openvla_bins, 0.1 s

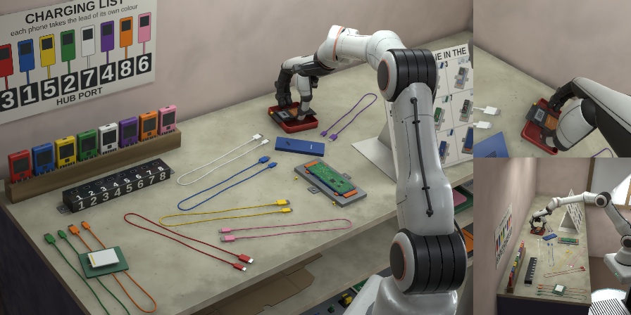R 153 -136 2152, -9 81 58, -46 -55 70, 56, tips 21 28 177, 33 105 179, 10 105 178, -14 57 94, -31 56 84. Camera 1139, 8 -82 -57

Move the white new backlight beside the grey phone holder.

138 122 130 128 128 128 105 128 128 128 128 128 128 128 128 128 128 128 128 128 128 128
